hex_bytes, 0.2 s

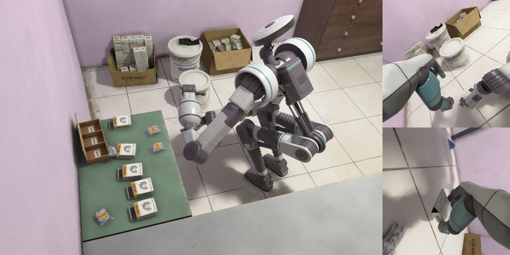R 37 1941 1723, -35 77 54, -83 0 -55, 62, tips 22 19 153, 29 101 155, 5 102 154. L 37 1604 1675, 0 100 0, 9 0 -100, 44, tips 19 -14 150, 21 -102 151, 8 -54 93. Base. Camera 2036, 2 74 67, 100 -3 0

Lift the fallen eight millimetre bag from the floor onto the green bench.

6D573A69B8008008009A5800800800800800800800800800800800800800800800A15800800800800800800800800800800800800
